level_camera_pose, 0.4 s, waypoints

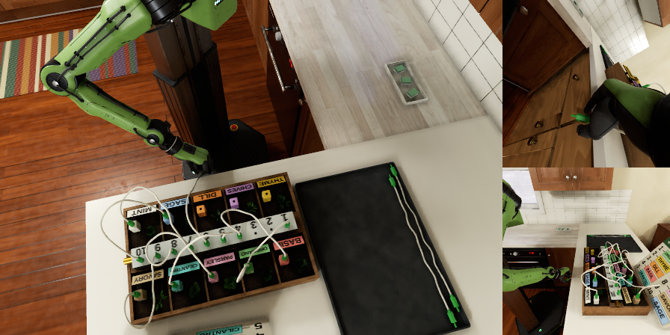R -196 1040 485, 10 95 -31, 99 -12 -5, 16, tips 15 25 124, 15 68 126, 7 44 74, -10 40 66. Base. Camera 1934, -2 90 43, 100 2 0
R451760371510595469599488495016t500500500i500500500m500500500r500500500 B500500500

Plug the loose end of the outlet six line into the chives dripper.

R451760371510595469599488495005t500507500i500490500
